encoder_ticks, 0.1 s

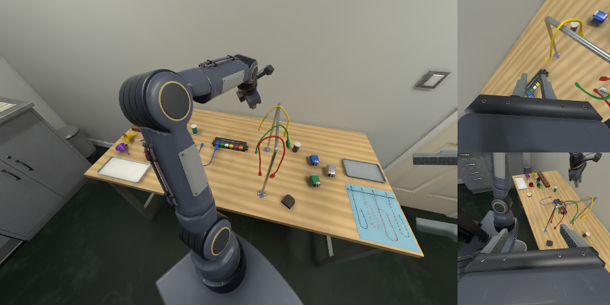R joints -24 3 -4 84 35 93 91, 329 -44 522, -18 79 -59, 94 32 14, 110. L joints 13 6 -5 87 -23 47 144, 506 466 365, 53 23 -82, -25 -88 -40, 28. Torso joints 549. Camera 23 60 741, 43 50 -75, 76 -65 0
1781,2079,2001,2998,2445,3103,3079,110,2200,2111,1986,3034,1782,2580,3683,28,549

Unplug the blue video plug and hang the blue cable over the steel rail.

1781,2080,2001,2998,2445,3103,3079,110,2247,2097,1946,3116,1821,2482,3710,28,549
